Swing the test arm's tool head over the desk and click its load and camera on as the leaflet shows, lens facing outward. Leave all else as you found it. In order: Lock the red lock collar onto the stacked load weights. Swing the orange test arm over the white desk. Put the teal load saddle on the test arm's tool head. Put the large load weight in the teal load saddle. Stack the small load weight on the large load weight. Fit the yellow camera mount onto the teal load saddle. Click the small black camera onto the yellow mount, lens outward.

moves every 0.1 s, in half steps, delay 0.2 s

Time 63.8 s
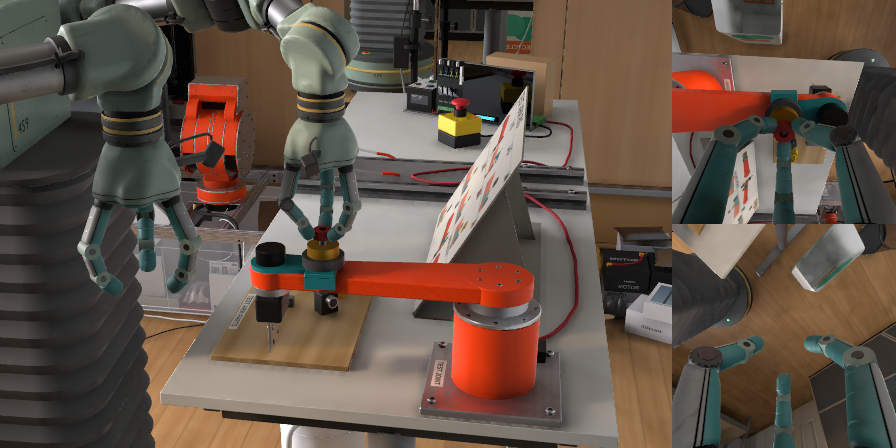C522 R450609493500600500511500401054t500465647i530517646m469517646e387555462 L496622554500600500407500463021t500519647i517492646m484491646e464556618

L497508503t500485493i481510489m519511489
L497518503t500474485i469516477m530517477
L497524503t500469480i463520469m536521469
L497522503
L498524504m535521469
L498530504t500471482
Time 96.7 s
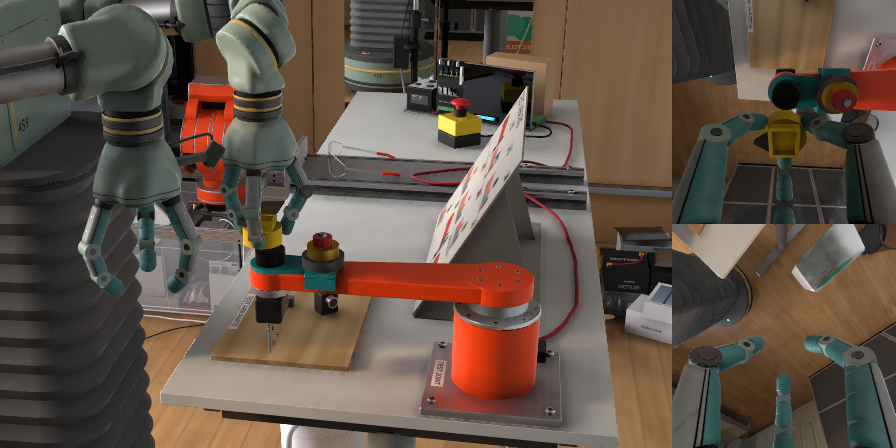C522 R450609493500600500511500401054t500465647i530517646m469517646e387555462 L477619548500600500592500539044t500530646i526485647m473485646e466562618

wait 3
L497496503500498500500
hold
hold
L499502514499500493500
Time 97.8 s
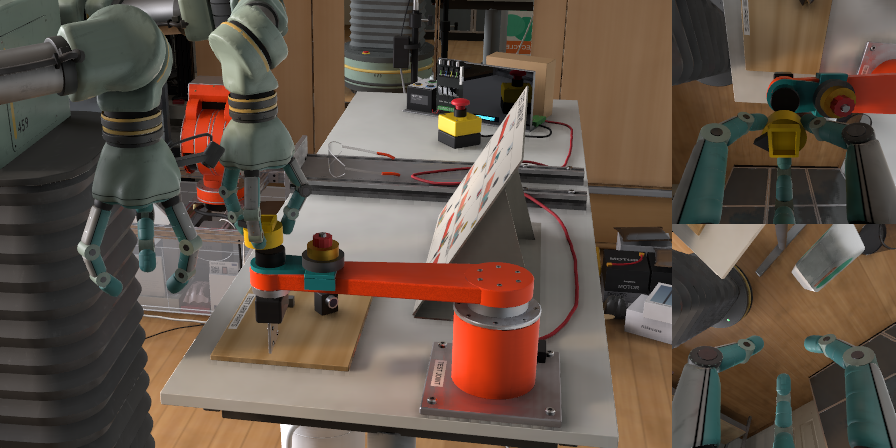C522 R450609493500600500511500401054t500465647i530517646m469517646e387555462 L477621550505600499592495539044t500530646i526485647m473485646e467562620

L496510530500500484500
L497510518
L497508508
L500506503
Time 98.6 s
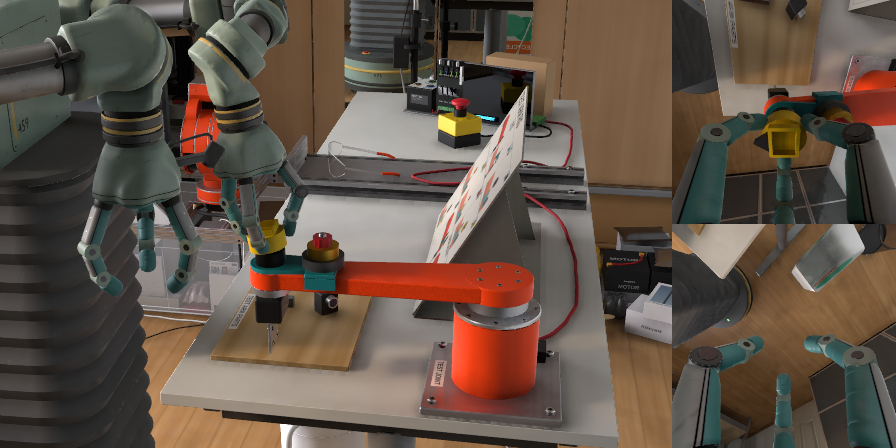C522 R450609493500600500511500401054t500465647i530517646m469517646e387555462 L477625556517599498591485539044t500530646i526485647m473485646e470564628

L505498503500500500500
L504498502501500507500
L504498502500500513500
L504500502502500517500
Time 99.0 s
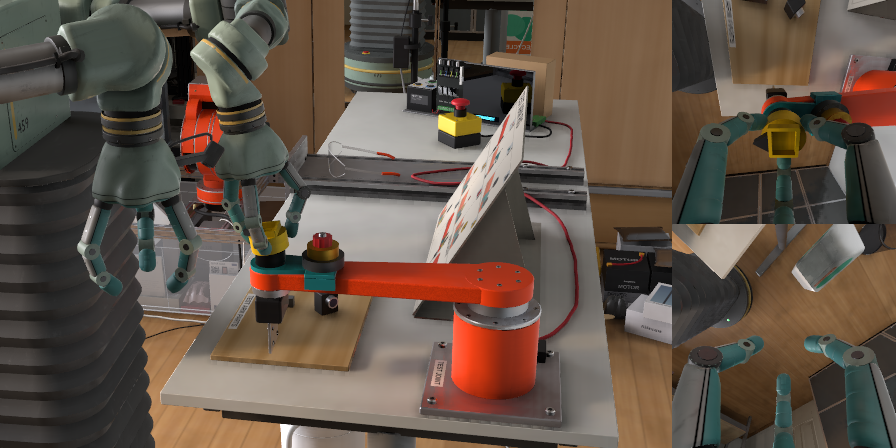C522 R450609493500600500511500401054t500465647i530517646m469517646e387555462 L478625556517599498591485539044t500529646i526485647m473485646e470565628

L504502502502500517500
L501504502502500517500i485509494
L498504501500500516500
L498502501501500510500
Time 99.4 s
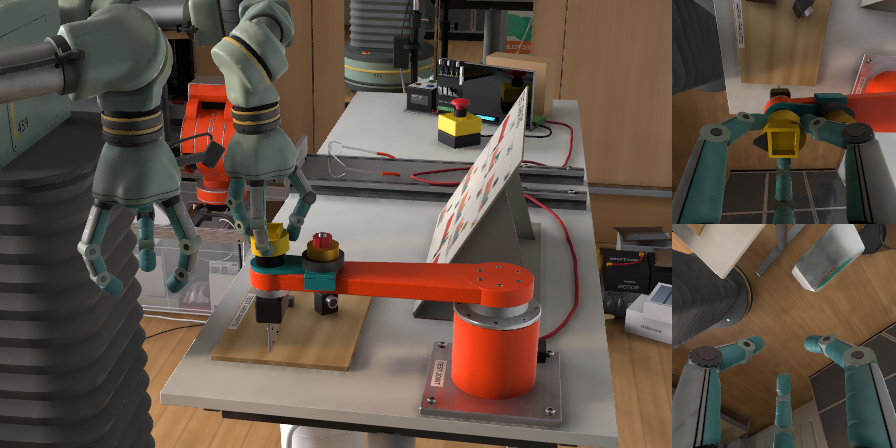C522 R450609493500600500511500401054t500465647i530517646m469517646e387555462 L478626556506600500592495539044t500529646i526485647m473484646e470566627

L497500503
hold
hold
hold
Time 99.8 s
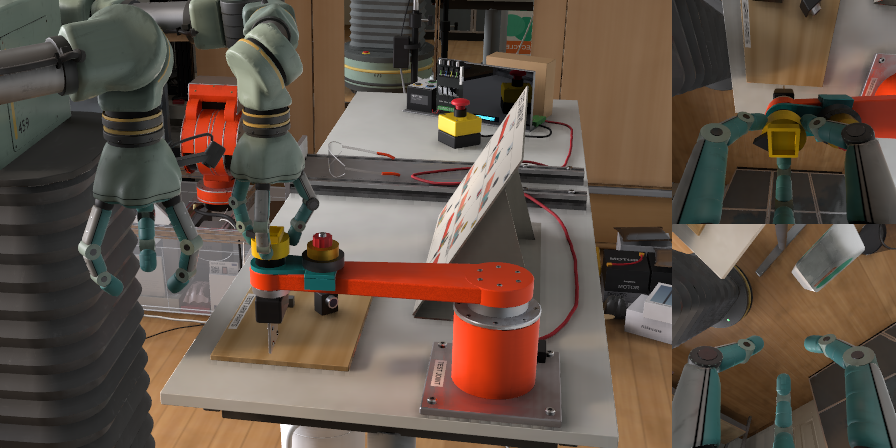C522 R450609493500600500511500401054t500465647i530517646m469517646e387555462 L478627556500600500592500539044t500529646i526485647m473485646e470567626

L498508501t500487495i481511491m517510493
L500518503t500477490i469517482m529517485
L498522504t500469484i461522472m538521475
L498520504i461522473m538521475
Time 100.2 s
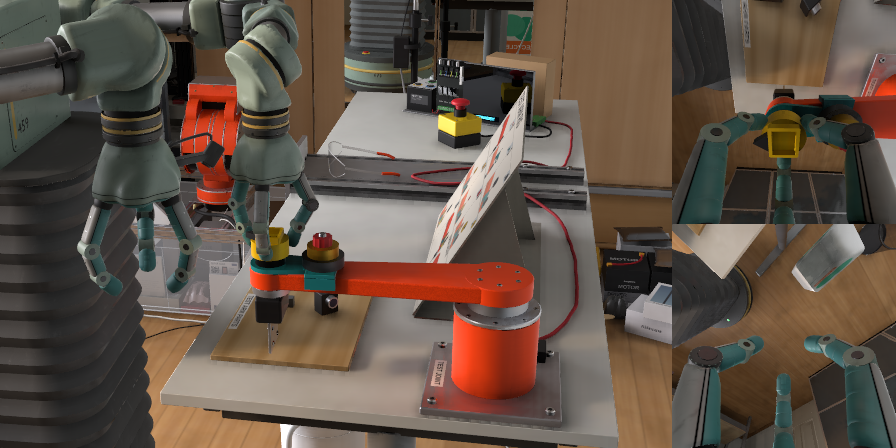C522 R450609493500600500511500401054t500465647i530517646m469517646e387555462 L478628556500600500592500539044t500529646i526485646m473485646e470567626

L497520503m538521475
L497524503
L497524503m538522475
hold
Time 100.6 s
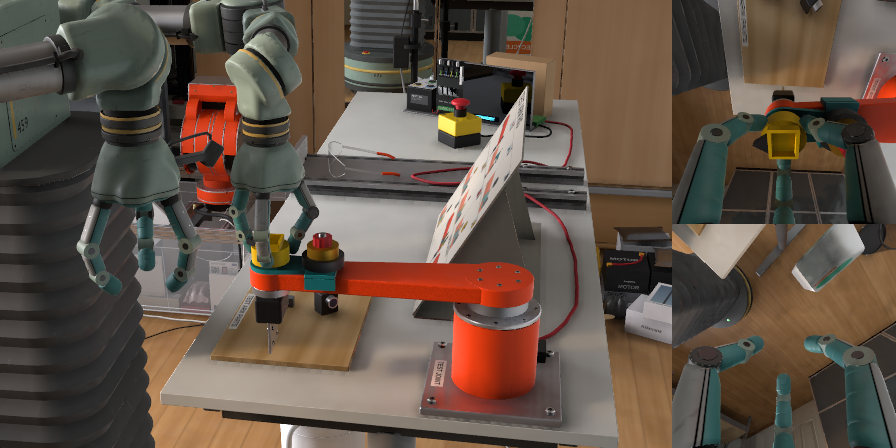C522 R449609493500600500511500401054t500465647i530517646m469517646e387555462 L478630556501600499592500539042t500528645i525485646m474485645e470570626

L498522504
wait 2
L498514504
L498508504
L498500504
L498494504
hold
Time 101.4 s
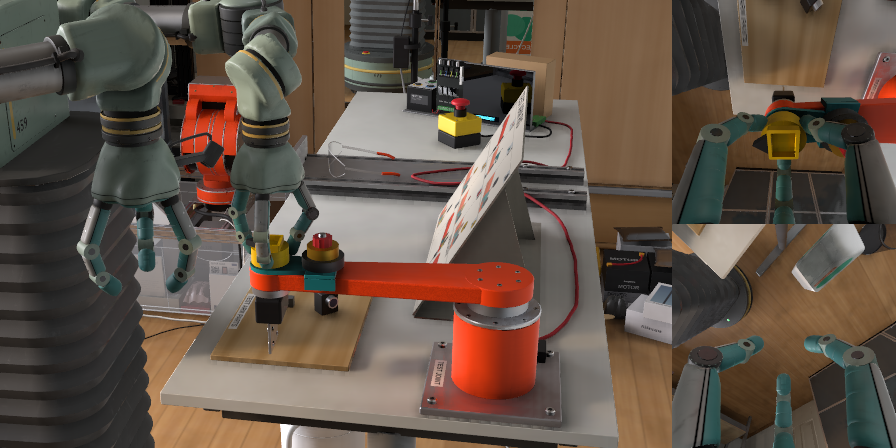C522 R450609493500600500511500401054t500465647i530517646m469517646e387555462 L478630556500600500592500539042t500528645i525485646m474485645e470570626

hold
hold
Lt500484494i478513490m521512491
L498498504t500499500i499500500m501500500
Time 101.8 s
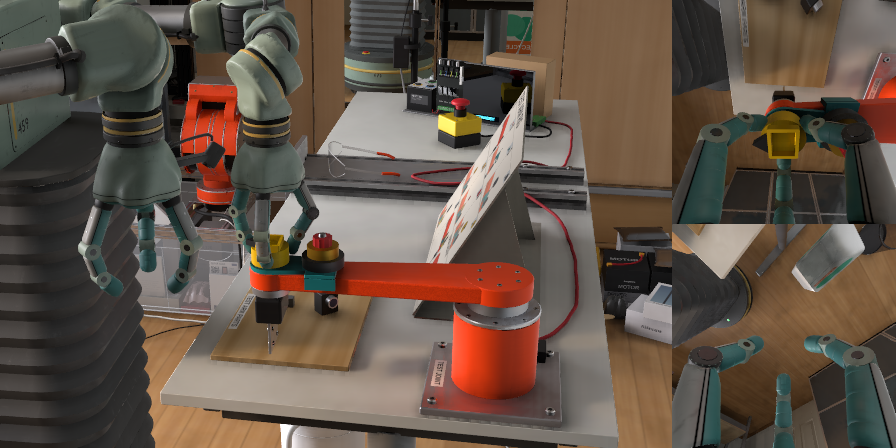C522 R450609493500600500511500401054t500465647i530517646m469517646e387555462 L478630556500600500592500539042t500528645i525485646m474485645e470569626

Lt500501500i501499500m499499500
Lt500503500i502499500m498499500
Lt500503500i502499500m498499500
Lt500508500i507496500m494497500
Lt500507501i508496500m494497500
Lt500506501i506497500
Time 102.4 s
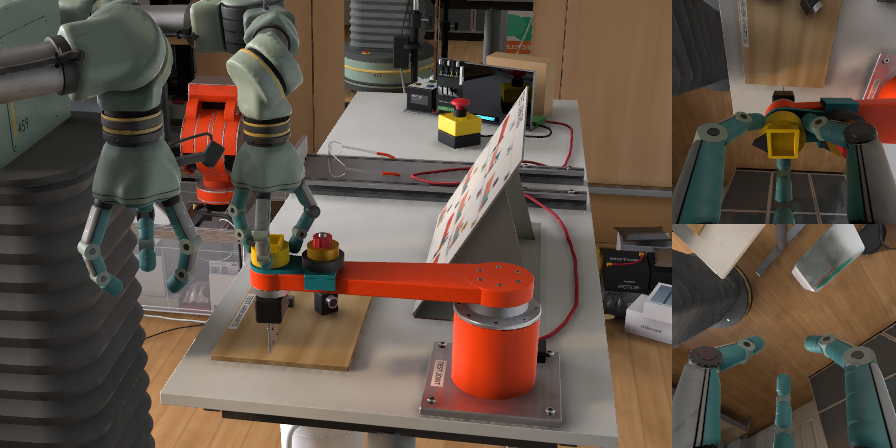C522 R450609493500600500511500401054t500465647i530517646m469517646e387555462 L479630556500600500592500539049t500531645i528483647m471483646e470569626

Li503499500m498499500
Lt500502500
hold
L498486501t500501500
L498464501
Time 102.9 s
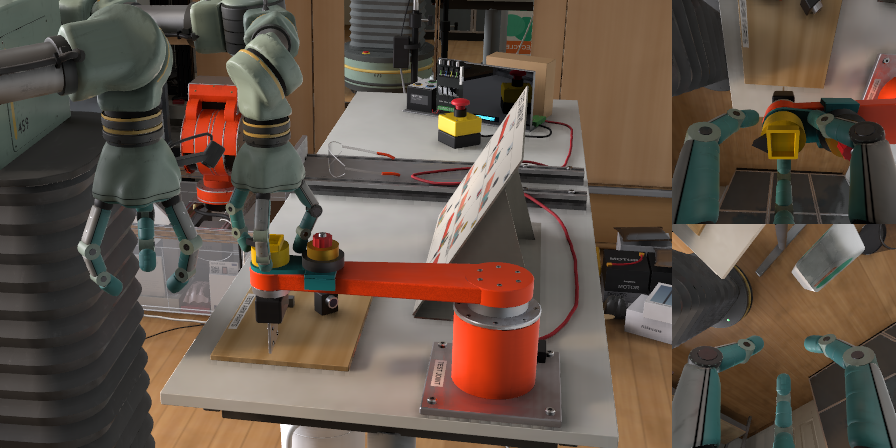C522 R450609493500600500511500401054t500465647i530517646m469517646e387555462 L479630556500600500592500539063t500539646i535480647m465480646e470569626

L503446516500502500500t500495500i496503500m504502500
L515440542500506500500
L528452573500512500500i496503500
L541474600500518500500t500499500i499500500m501500500
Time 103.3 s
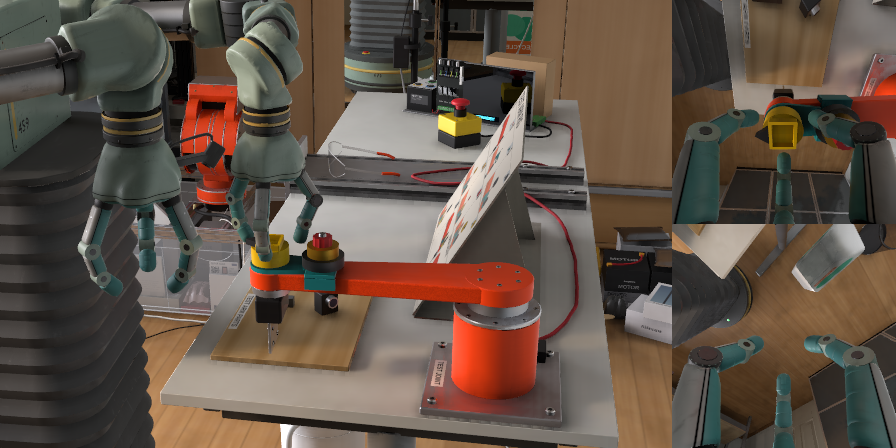C522 R450609493500600500511500401054t500465647i530517646m469517646e387555462 L479625556500600500592500539063t500539646i534480647m466480646e470566627

L541508607500520500500t500494498i491505497m508505498
L539544601500522500500t500498500i498501500m502501500
L532576586500522500500t500494499i492504498m507504498
L528592573500522500500t500502501i503499501m498499501
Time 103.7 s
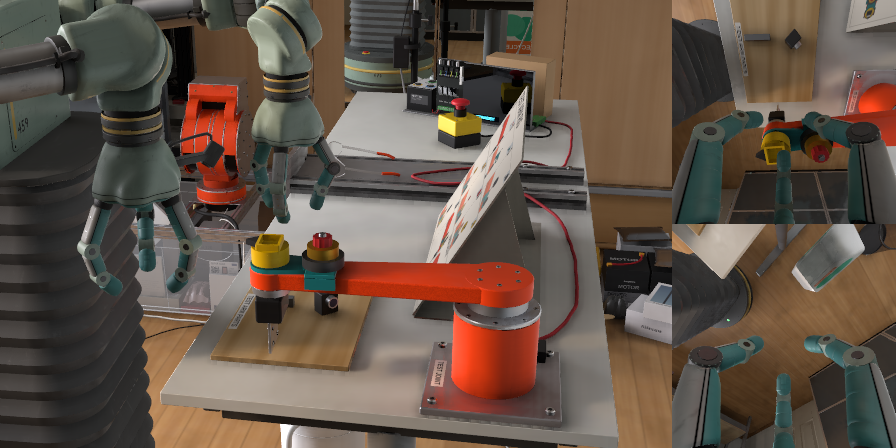C522 R450609493500600500511500401054t500465647i530517646m469517646e387555462 L486620572501600500596499530053t500534646i530483646m470482646e473561642

L525600566501522502500e506570553
L525602566500522500500
L522602560500520500500
L519598550500516500500
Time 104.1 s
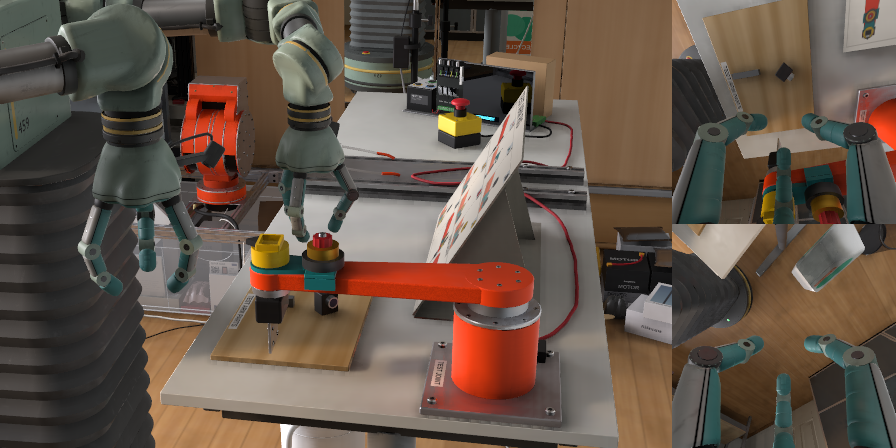C522 R450609493500600500511500401054t500465647i530517646m469517646e387555462 L492636587500600500599500515048t500532646i527485646m473484646e475571655

L511584535500510500500
L504568520
L501542510
L498520504
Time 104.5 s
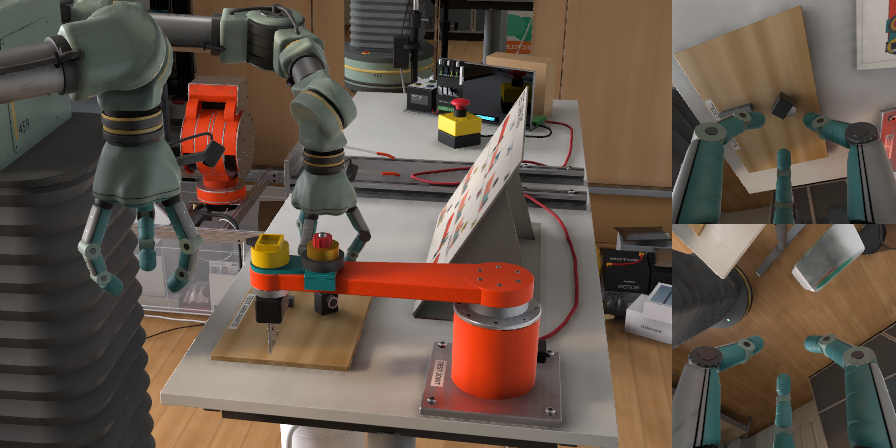C522 R450609493500600500511500401054t500465647i530517646m469517646e387556462 L496655596499600500600501504051t500533646i529484646m471483646e475583662

hold
hold
hold
L502512506
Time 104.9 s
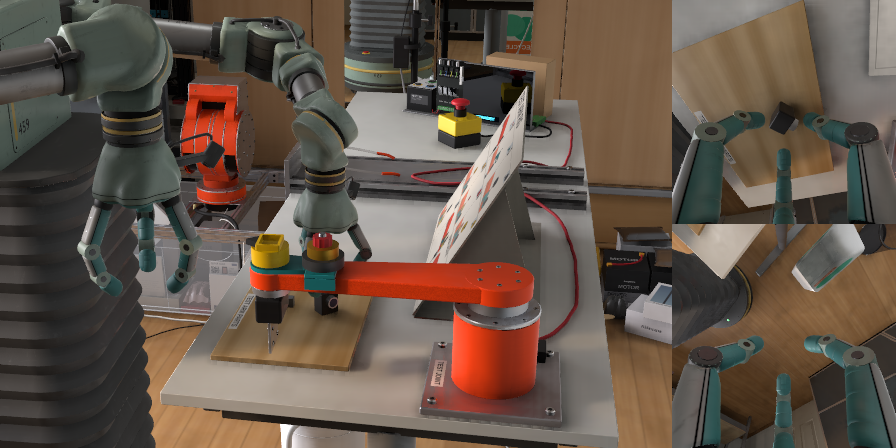C522 R450609493500600500511500401054t500465647i530517646m469517646e387556462 L496661597500600500600500504051t500533646i529484646m471483646e474587663

L507528508500498500500
L505538509
L501534504
L498520501
hold
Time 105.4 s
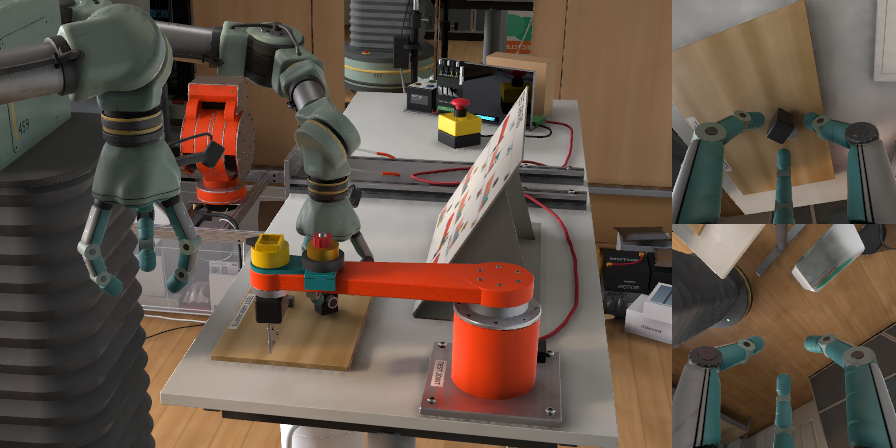C522 R450609493500600500511500401054t500465647i530517646m469517646e387556462 L497665598499600500600500505051t500533646i529484646m471483646e474590662

hold
Lt500496500i497501500m503502500
Li496502500m504502500
Lt500496500
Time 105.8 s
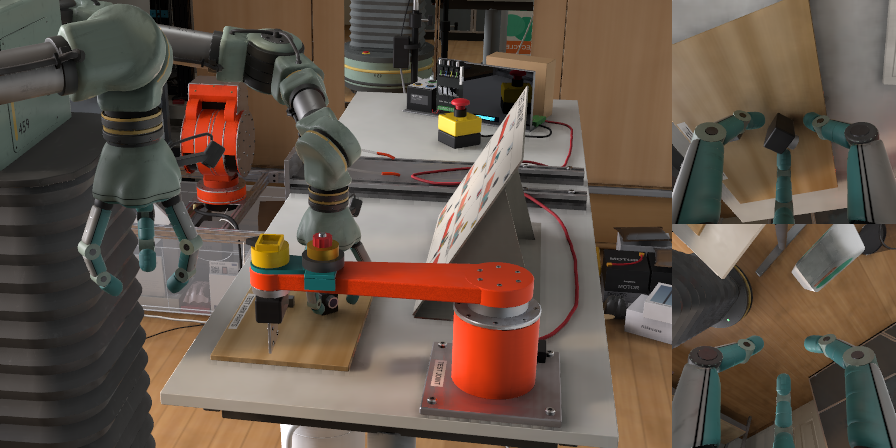C522 R450609493500600500511500401054t500465647i530517646m469517646e387556462 L497668598500600500600500505051t500533646i529484646m471483646e474591662

L498498504t500496500i496502500m504502500
Lt500496500i496502500m503502500
Lt500496500m503502500
Lt500496500i497502500m504502500
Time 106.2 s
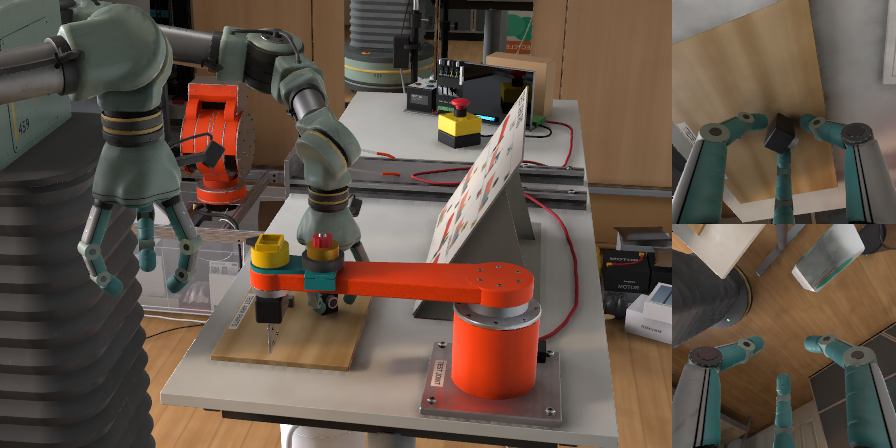C522 R450609493500600500511500401054t500465647i530517646m469517646e387556462 L497668598500600500600500505042t500529646i525486646m475485646e474591662

Lt500496500i497502500m504502500
Lt500496500i497502500m504502500
Lt500496500i497502500m501501500
Lt500501500i500499500
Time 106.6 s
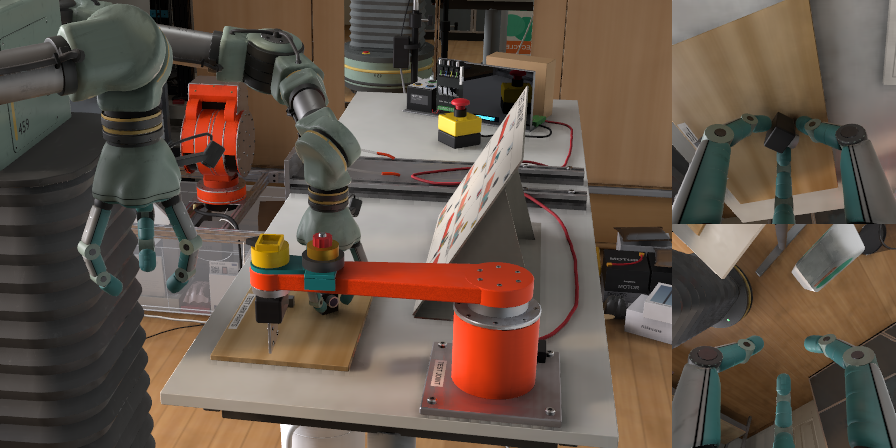C522 R450609493500600500511500401054t500465647i530517646m469517646e387556462 L497668598500600500600500505033t500524646i521488646m479487646e474592662

Lt500497499i496502498m505503498
L498498501t500494497i492505496m509505496
Lt500494498i492504497
L498494501m507504497
L498478501
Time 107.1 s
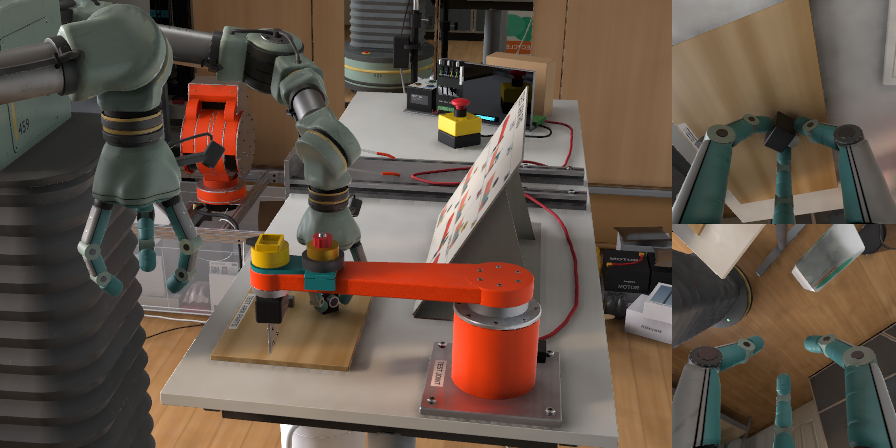C522 R450609493500600500511500401054t500465647i530517646m469517646e387556462 L497668598500600500600500505030t500522646i520489646m480488646e474592662

L498460501
L497452503
L497454503
L497470503
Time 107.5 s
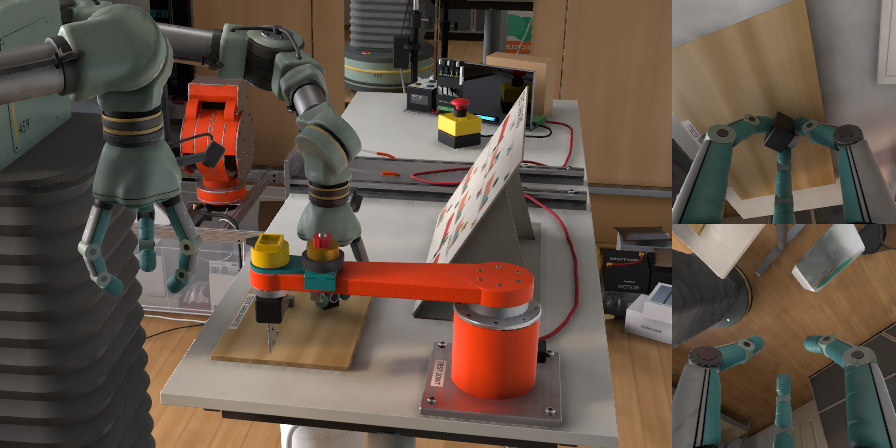C522 R450609493500600500511500401054t500465647i530517646m469517646e387556462 L498665598500600500600500505029t500521646i520489646m480489646e474590662

hold
L498496501
hold
hold
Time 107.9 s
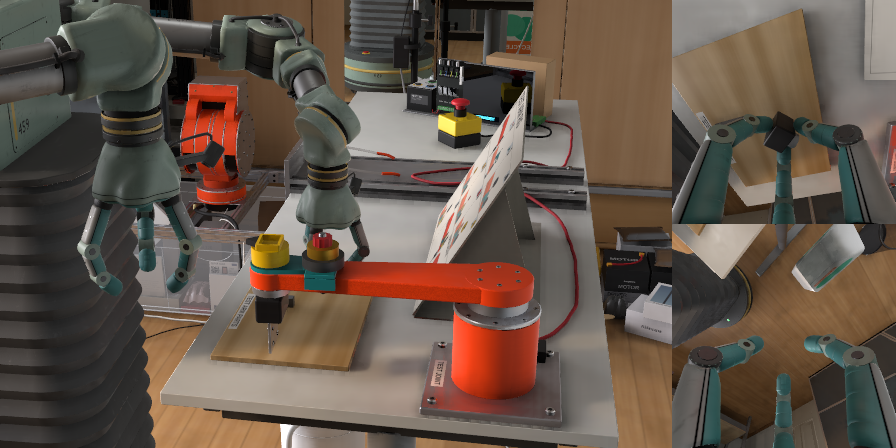C522 R450609493500600500511500401054t500465647i530517646m469517646e387556462 L497660598500600500600500505029t500521646i520489646m480489646e474586663

L496486498500510500500
L492472494500522500500
L488454486500538500500
L484442482500552500500
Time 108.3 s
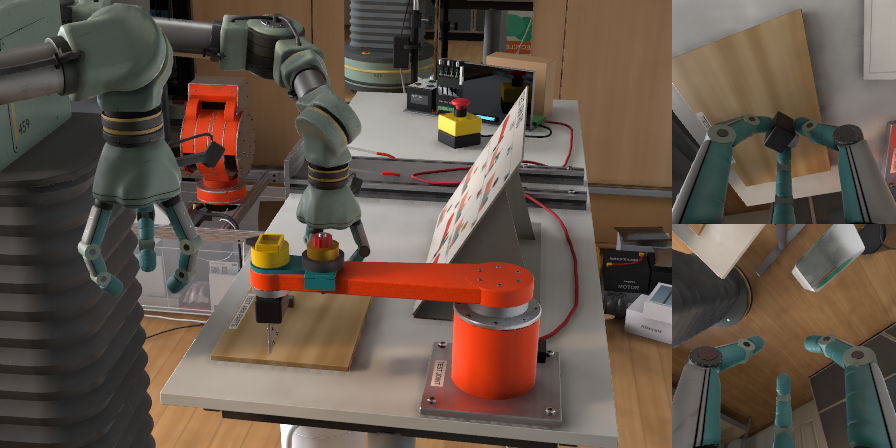C522 R450609493500600500511500401054t500465647i530517646m469517646e387556462 L497659598500600500600500503029t500521646i520489646m480489646e474585663

L483430477500564500500
L480422477498572501500
L479418476498574501500
L481416474498576501500t500494498i492504497m508504497
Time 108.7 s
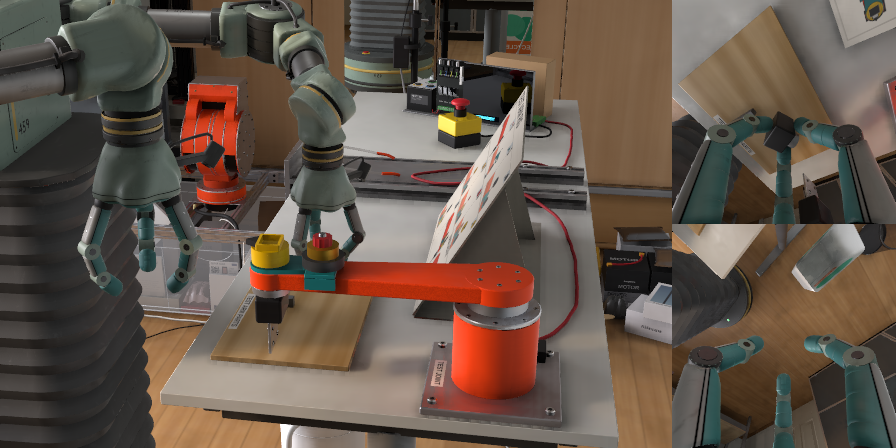C522 R450609493500600500511500401054t500465647i530517646m469517646e387556462 L495650594500600500596500473029t500521646i520489646m480489646e475577661

L479416473500576500500t500493497i490505496m509505496
L479416473500576500500i489505496m510505496
L479418473501576502500t500493497
L479418473501576502500
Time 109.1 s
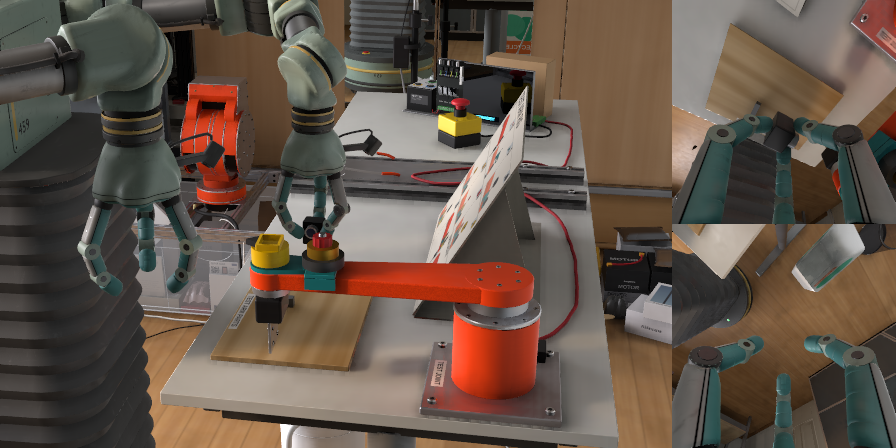C522 R450609493500600500511500401054t500465647i530517646m469517646e387556462 L492634589500600500572500430029t500521646i520489646m480488646e475565657

L478422471500576500500
L475428468500576500500
L472440461500576500500
L465454453500576500500
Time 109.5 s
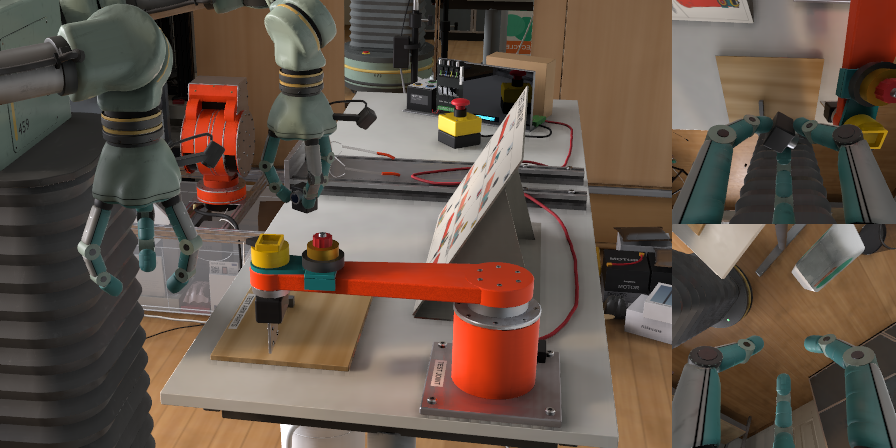C522 R450609493500600500511500401054t500465647i530517646m469517646e387556462 L488620583500600501530501405028t500521646i520489646m480488646e472553651

L460470444500576500500
L457484437500576500500
L458492439500568500500
L463498447500558500500
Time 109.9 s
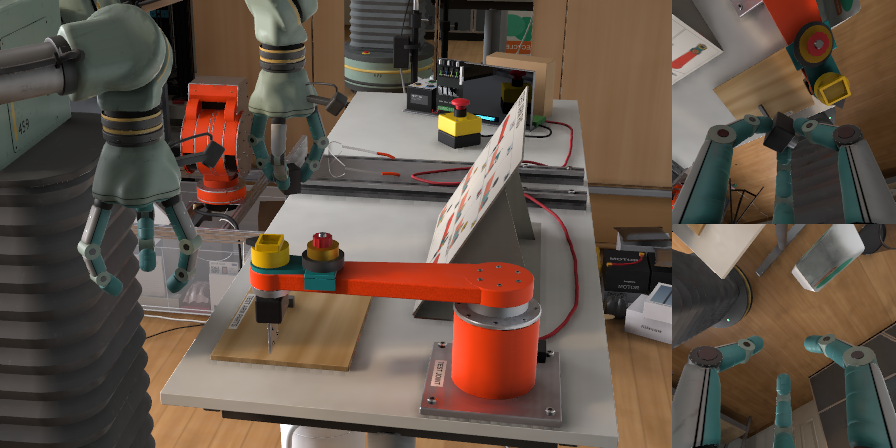C522 R450609493500600500511500401054t500465647i530517646m469517646e387556462 L482611574500600501480501402028t500521646i520489646m480488646e469546643

L473512465500540500500t500495498i491505496m508504497
L483524480500524500500t500496499i493504497m507503498
L492520494
L497508500498504501500t500496498
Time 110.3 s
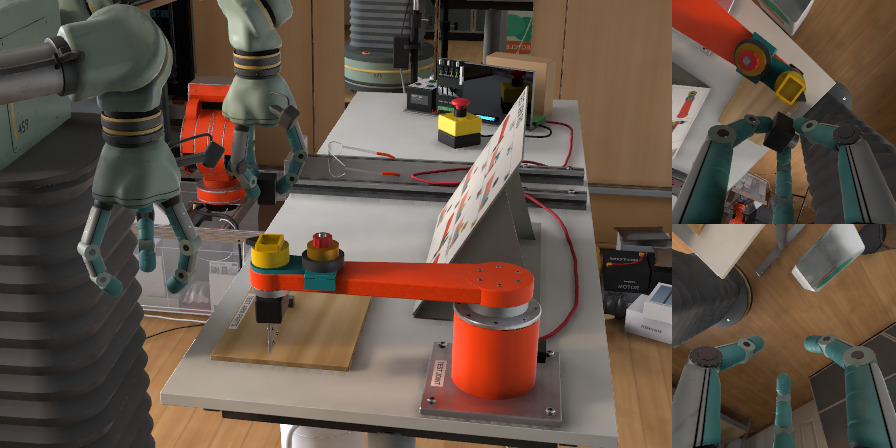C522 R450609493500600500511500401054t500465647i530517646m469517646e387556462 L476611564501600502445502417028t500521646i520489646m480488646e466545633

hold
L497498503
L497498503499500498500
hold
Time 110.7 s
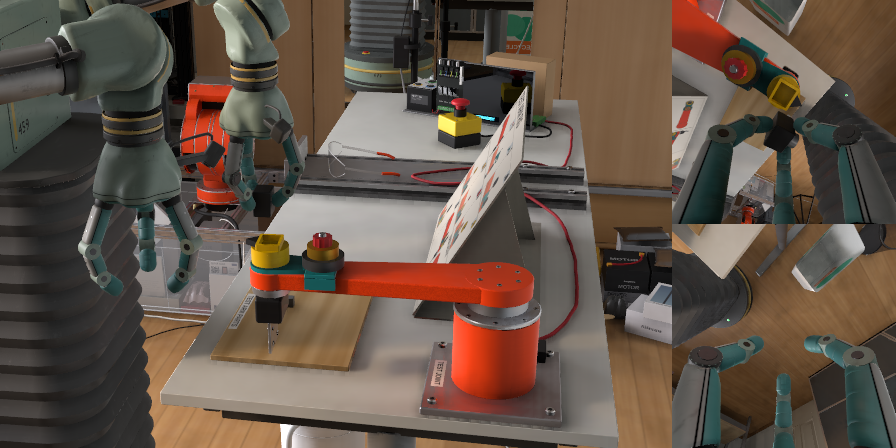C522 R450609493500600500511500401054t500465647i530517646m469517646e387556462 L475614563500600502441501420029t500521646i520489646m480488646e467547632

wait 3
L497496503
hold
hold
L499502493505500493500
L501508483511500488500
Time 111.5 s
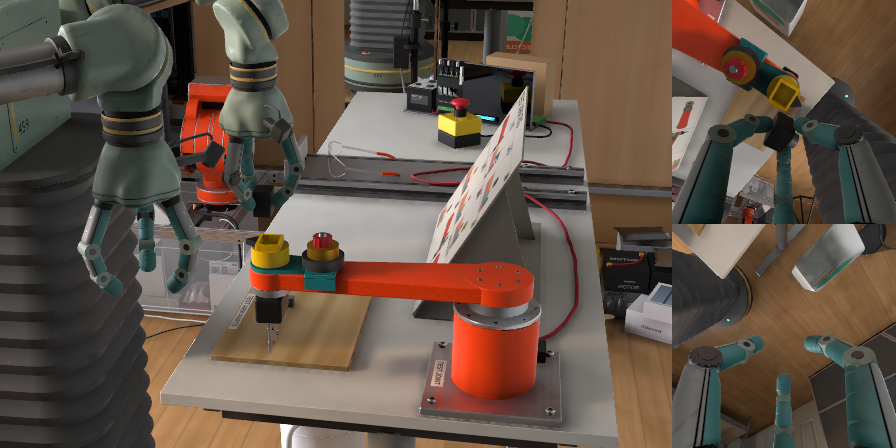C522 R450609493500600500511500401054t500465647i530517646m469517646e387556462 L475614563501600501441501420029t500521646i520489646m480488646e467547632

L503516473516498481500
L502518469517498480500i492503497m507504497
L502516472514498480500
L502512480513498484500
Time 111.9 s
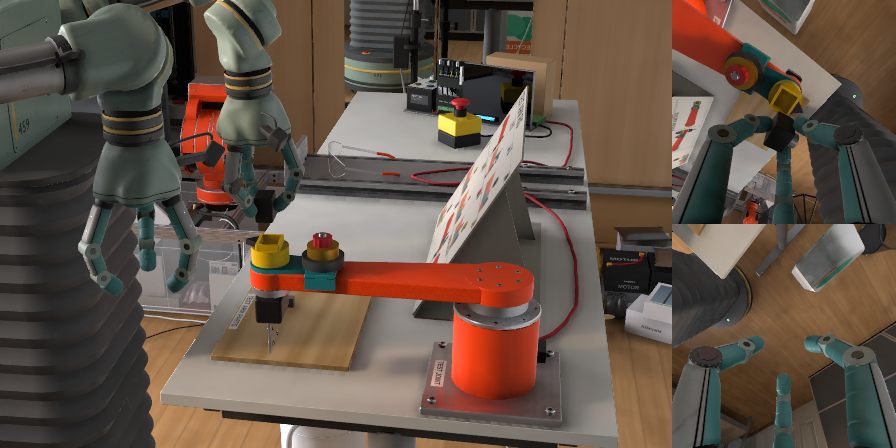C522 R450609493500600500511500401054t500465647i530517646m469517646e387556462 L476616560507600507441510420029t500521646i520489646m480488646e464546626

L501508492
L499506498
L500504503
L498504501
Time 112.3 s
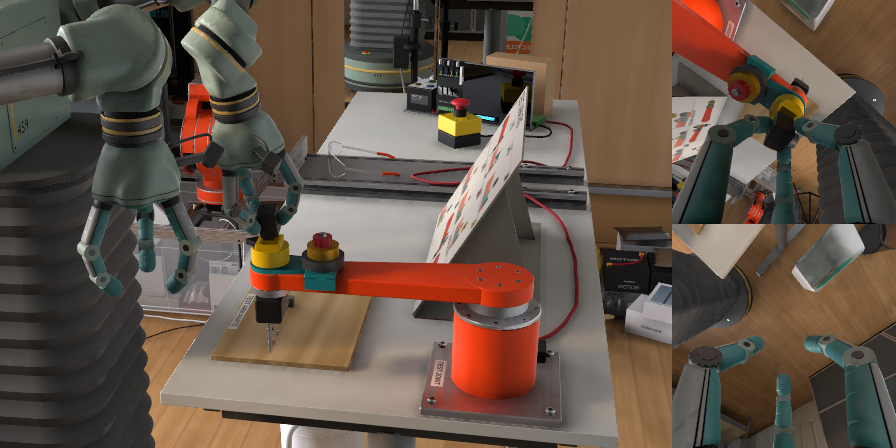C522 R450609493500600500511500401054t500465647i530517646m469517646e387555462 L477619555517597516444522420029t500521646i520489646m480489646e460546616

L496502498
L496500495
L495496494
L495496497
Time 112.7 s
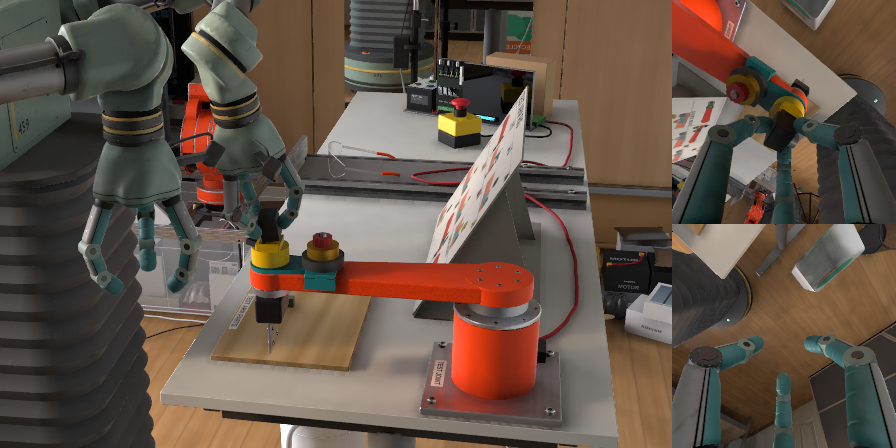C522 R450609493500600500511500401054t500465647i530517646m469517646e387555462 L477620555517597515444522420029t500521646i520489646m480489646e460547615

L493496501
L493498504
L493498504498500501500
L495498504495500504500
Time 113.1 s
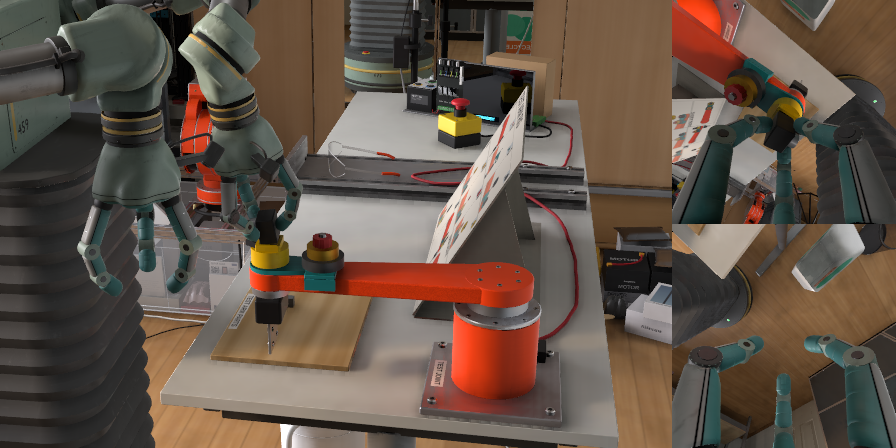C522 R450609493500600500511500401054t500465647i530517646m469517646e387556462 L476620554517597516444523420029t500521646i520489646m480489646e459547614

L498500507494502508500
L501502507489502512500
L502504509489502515500
L503504510489500515500
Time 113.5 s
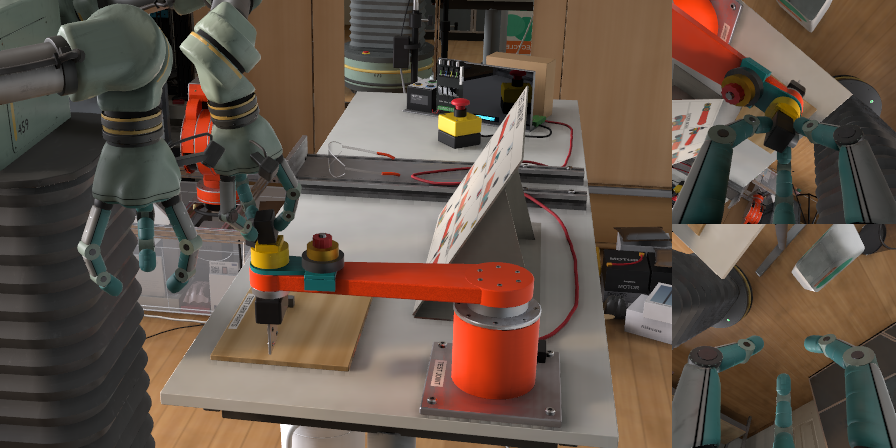C522 R450609493500600500511500401054t500465647i530517646m469517646e387556462 L476620554515598513443519420029t500521646i520488646m480489646e460547616

L503502510489500515500
L502500509489500512500
L502500506
L501498504497500503500
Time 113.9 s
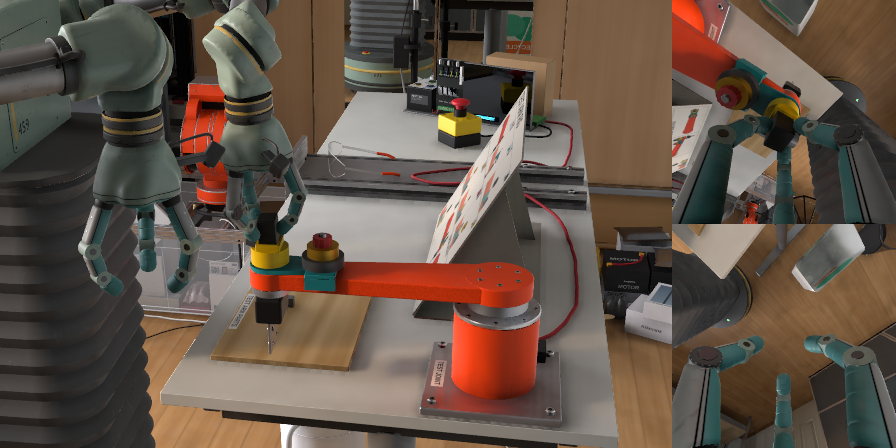C522 R450609493500600500511500401054t500465647i530517646m469517646e387556462 L477621555506600506441508419029t500521646i520488646m480489646e464551621

hold
hold
hold
hold
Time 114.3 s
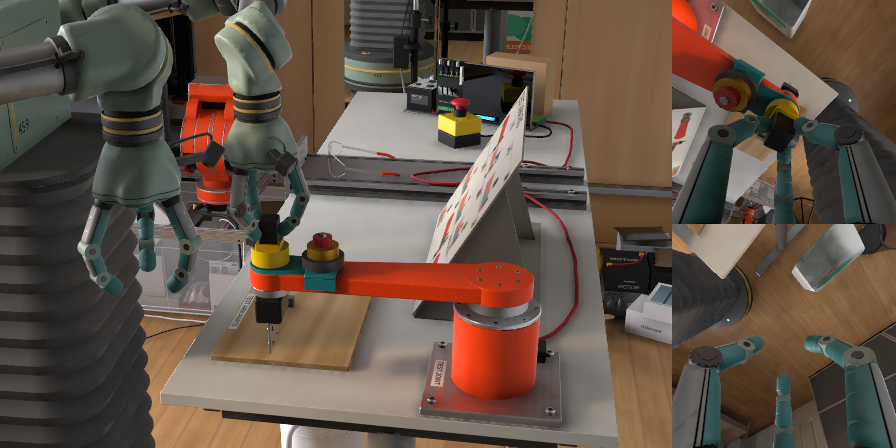C522 R450609493500600500511500401054t500465647i530517646m469517646e387556462 L477621555502600503441504419029t500521646i520488646m480489646e465552623

Lt500496499m508502497
L497498503
L495498504
hold
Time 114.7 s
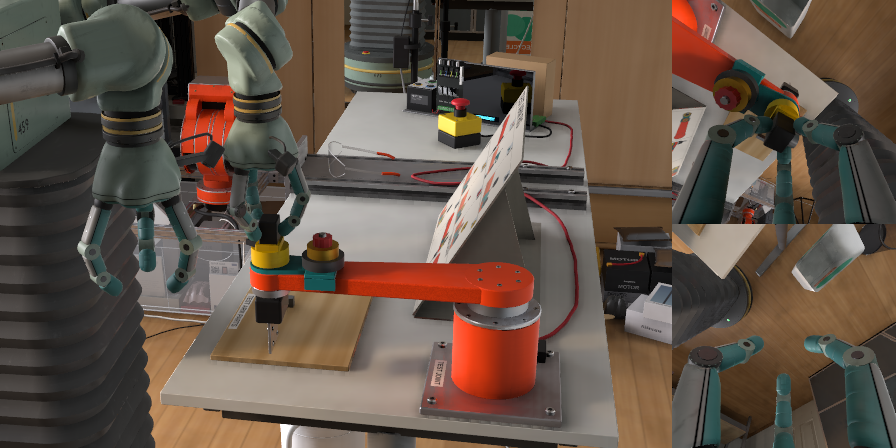C522 R450609493500600500511500401054t500465647i530517646m469517646e387556462 L477621555502600503441504419029t500521646i520488646m480489646e465552623

hold
hold
L498506504t500490496i485508493m514507493
L498514504t500483492i476513486m523512487
L498520504t500479490i472515482m527515483e506526495
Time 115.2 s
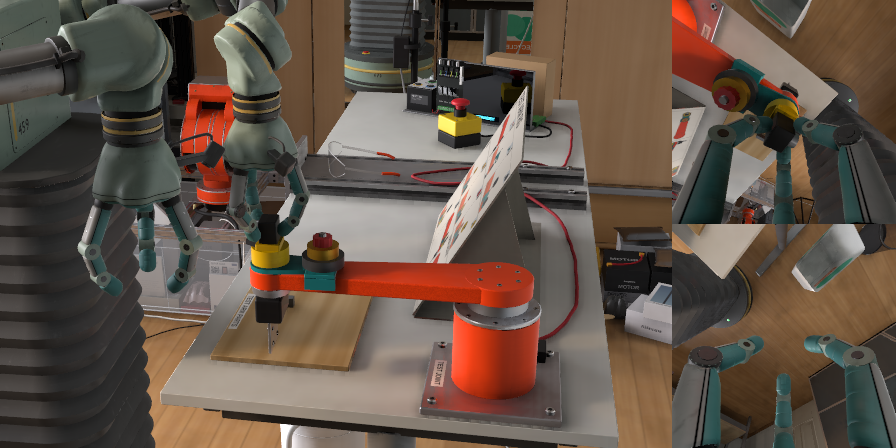C522 R450609493500600500511500401054t500465647i530517646m469517646e387556462 L477622556502600503441504419029t500521646i520489646m480488646e465552623

L497524503t500477488i469517479m530516480
L497522503t500476487i467520475m532516478
Lt500473483i465521473m535519473
hold
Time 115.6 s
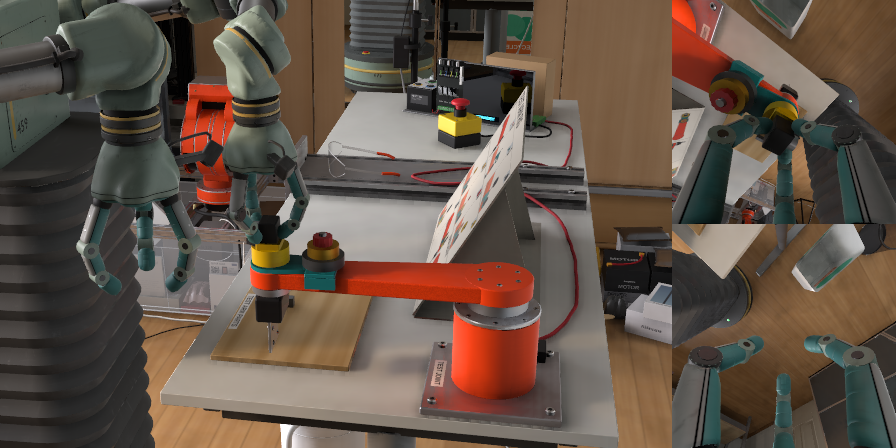C522 R449609493500600500511500401054t500465647i530517646m469517646e387555462 L477623556503600503441504419025t500518645i519488645m482491645e466554624

hold
L498520504
L498522504
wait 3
L498516504
L498508504
L498500504
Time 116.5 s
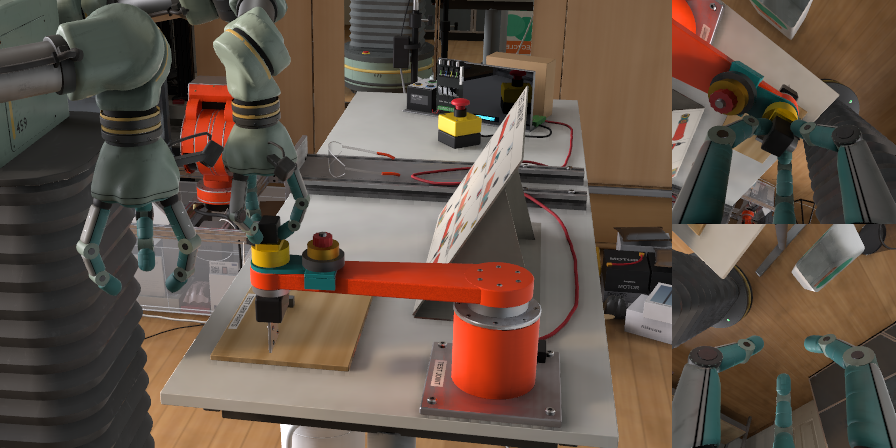C522 R450609493500600500511500401054t500465647i530517646m469517646e387555462 L477623555503600503441504419024t500517644i518488645m482491645e466554623

L495496504
L495494504
hold
hold
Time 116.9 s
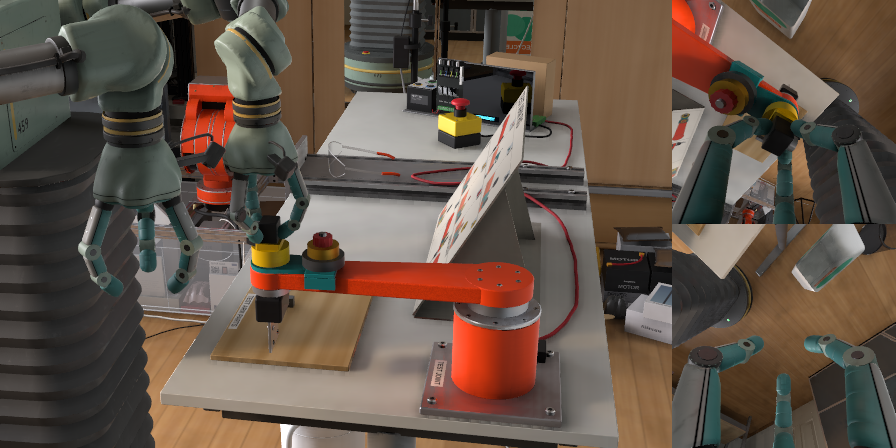C522 R450610493500600500511500401054t500465647i530517646m469517646e387555462 L477623555503600503441504419024t500517644i518488645m482491645e466554623

hold
L497496503t500480489i473517482m528515481
L497498503t500493497i490507496m510506496
Lt500501500i500500501m499500500
Lt500502500i501499500m498499500
Lt500503500i502499500m497499500
